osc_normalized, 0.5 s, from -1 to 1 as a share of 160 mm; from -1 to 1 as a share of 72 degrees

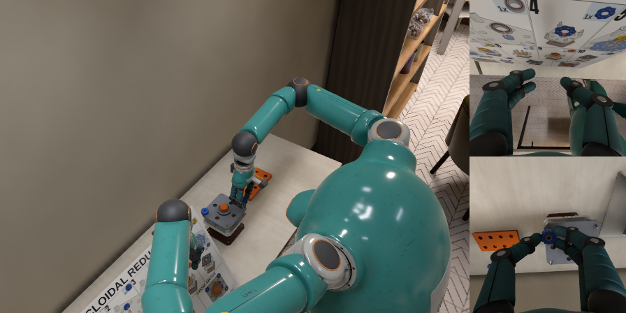R 367 -10 147, 1 1 -100, 1 100 1, 17, tips 0 -18 145, 12 17 146, -12 16 146. L 313 322 218, -1 -1 -100, -1 -100 1, 39, tips 0 29 145, 12 -27 147, -12 -27 147. Base. Camera -83 642 1082, 43 -59 -69, -82 -58 -2

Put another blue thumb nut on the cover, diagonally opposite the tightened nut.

[-0.008, 0.004, -0.034, -0.002, 0.006, 0.001, 0.97, 0.000, 0.000, 0.000, 0.000, 0.000, 0.000, 0.000, 0.000, 0.000, 0.000, 0.000, 0.000, 0.000, 0.000, 0.000, 0.38, 0.000, 0.000, 0.000, 0.000, 0.000, 0.000, 0.000, 0.000, 0.000, 0.000, 0.000, 0.000]
